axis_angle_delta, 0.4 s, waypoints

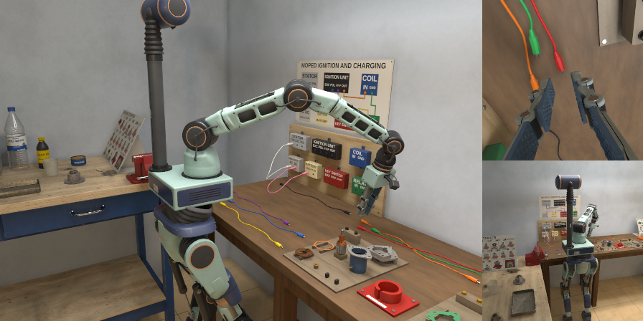R 530 -321 82, -1 30 -95, -100 -3 0, 26. Base. Camera -521 -1186 599, 50 83 -25, 86 -52 0

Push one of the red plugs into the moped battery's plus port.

position: 0.1 0.0 -6.0; rotation: 0.50 0.03 0.87 4.1; gripper: 2.1
base: 0.0 0.0 0.0
